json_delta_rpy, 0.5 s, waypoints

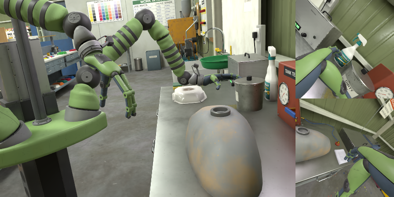R 632 14 1121, 0 0 -100, 100 0 0, 118, tips 15 -28 141, 23 110 144, 6 110 144. L 507 784 989, 97 -6 -23, -7 -100 -2, 118, tips 15 51 124, 23 -134 127, 6 -134 127. Camera 1217 -343 1331, -75 61 -28, 65 75 -11

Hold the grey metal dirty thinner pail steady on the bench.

{"right": {"position": {"x": -0.2, "y": -0.1, "z": 0.1}, "rotation": {"roll": 0.1, "pitch": -0.1, "yaw": 0.0}}, "left": {"position": {"x": 7.3, "y": 4.2, "z": -6.4}, "rotation": {"roll": -1.5, "pitch": -1.2, "yaw": 1.5}, "thumb": {"thumb_x": 0.1, "thumb_y": 0.1, "thumb_z": 0.4}, "index": {"index_x": -0.1, "index_y": -0.1, "index_z": 0.3}, "middle": {"middle_x": -0.1, "middle_y": -0.2, "middle_z": 0.1}}}
